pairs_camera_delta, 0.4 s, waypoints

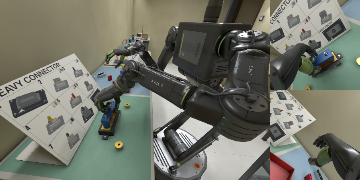R -153 -172 806, -59 75 30, -72 -33 -61, 51, tips 15 14 124, 21 80 126, 4 80 125, -12 81 122, -27 83 110. L -113 86 531, -5 86 51, 99 10 -6, 35, tips 15 -22 125, 24 -73 125, 6 -72 125, -10 -40 66, -21 -39 60. Base. Camera 427, 2 -86 -51

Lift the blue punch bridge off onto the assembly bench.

R: position x=+0 y=+0 z=+0 rotation rx=+0.0 ry=+0.0 rz=-0.1 grip=+1 thumb thumb_x=+0 thumb_y=+0 thumb_z=+0 index index_x=+0 index_y=+0 index_z=+0 middle middle_x=+0 middle_y=+1 middle_z=+0 ring ring_x=+0 ring_y=+0 ring_z=+0 | L: position x=+0 y=+0 z=+0 grip=-12 thumb thumb_x=+0 thumb_y=-9 thumb_z=-2 index index_x=+0 index_y=+5 index_z=+0 middle middle_x=+0 middle_y=+5 middle_z=+0 ring ring_x=+0 ring_y=+0 ring_z=+0 little little_x=+1 little_y=+0 little_z=+0 | base forward=+0 left=+0 turn_left=+0.0
